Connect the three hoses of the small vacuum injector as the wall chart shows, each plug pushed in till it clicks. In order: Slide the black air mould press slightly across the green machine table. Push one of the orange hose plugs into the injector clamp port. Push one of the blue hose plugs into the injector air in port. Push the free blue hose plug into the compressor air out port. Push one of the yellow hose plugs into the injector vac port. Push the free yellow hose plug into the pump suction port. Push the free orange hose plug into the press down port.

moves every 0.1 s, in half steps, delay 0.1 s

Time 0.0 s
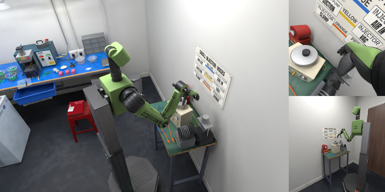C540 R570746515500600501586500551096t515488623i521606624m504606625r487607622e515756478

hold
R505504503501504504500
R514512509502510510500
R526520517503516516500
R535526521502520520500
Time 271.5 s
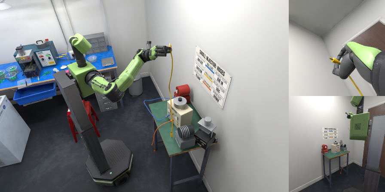C540 R530616474596494474476438426002t518533607i519556608m506545563r490543556e448663451

Rt503522488
hold
hold
hold
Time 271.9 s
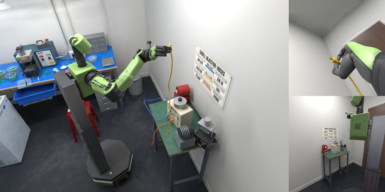C540 R530616474596494474476438426003t519533606i519556607m506545563r490543556e448663451

hold
hold
hold
hold
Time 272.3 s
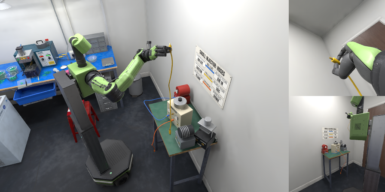C540 R530616474596494474476438426003t519533606i519556607m506545563r490543556e448663451

hold
hold
hold
hold
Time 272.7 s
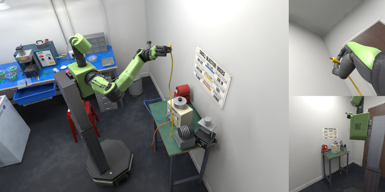C540 R530616474596494474476438426003t519533606i519556607m506545563r490543556e448663451

hold
hold
hold
hold
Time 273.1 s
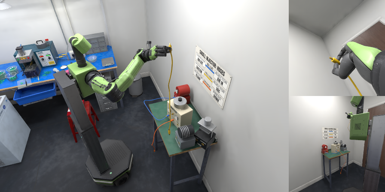C540 R530616474596494474476438426003t519533606i519556607m506545563r490543556e448663451

hold
hold
hold
hold
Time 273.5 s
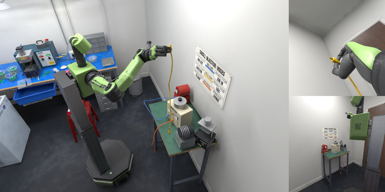C540 R530616474596494474476438426003t519533606i519556607m506545563r490543556e448663451

hold
hold
hold
hold
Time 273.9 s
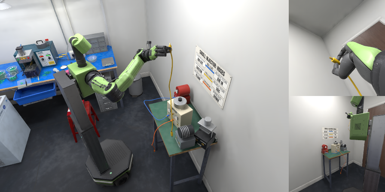C540 R530616474596494474476438426003t519533606i519556607m506545563r490543556e448663451

hold
hold
hold
hold
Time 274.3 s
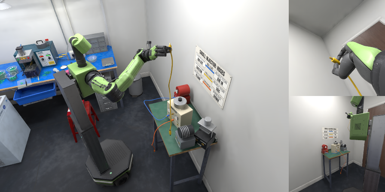C540 R530616474596494474476438426003t519533606i519556607m506545563r490543556e448663451

hold
Rt500522488
hold
hold
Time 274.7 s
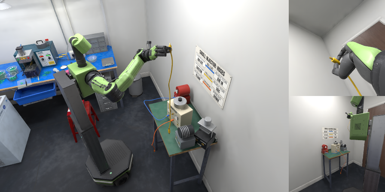C540 R530616474596494474476438426002t519533606i519556607m506545563r490543556e448663451

hold
hold
hold
hold
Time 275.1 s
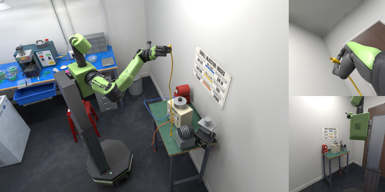C540 R530616474596494474476438426002t518533606i519556607m506545563r490543556e448663451

hold
hold
hold
hold
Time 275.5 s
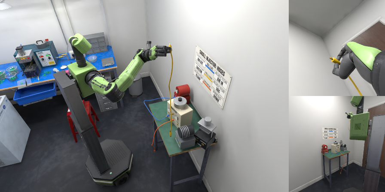C540 R530616474596494474476438426002t518533606i519556607m506545563r490543556e448663451

hold
hold
hold
hold
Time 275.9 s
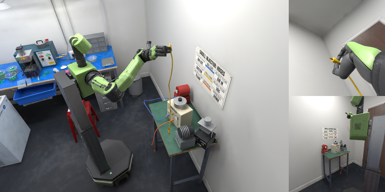C540 R530616474596494474476438426002t518533606i519556607m506545563r490543556e448663451

hold
hold
hold
hold
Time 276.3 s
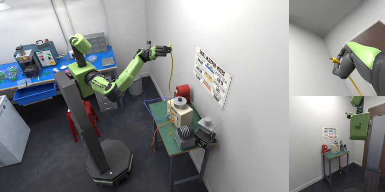C540 R530616474596494474476438426002t518533606i519556607m506545563r490543556e448663451

hold
hold
hold
hold
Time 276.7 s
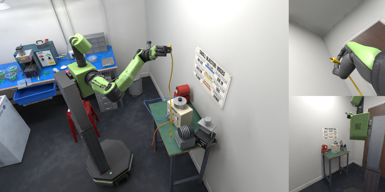C540 R530616474596494474476438426002t518533606i519556607m506545563r490543556e448663451

hold
hold
hold
hold
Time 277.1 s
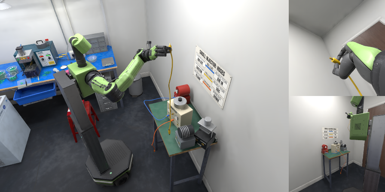C540 R530616474596494474476438426002t518533606i519556607m506545563r490543556e448663451

hold
hold
hold
hold
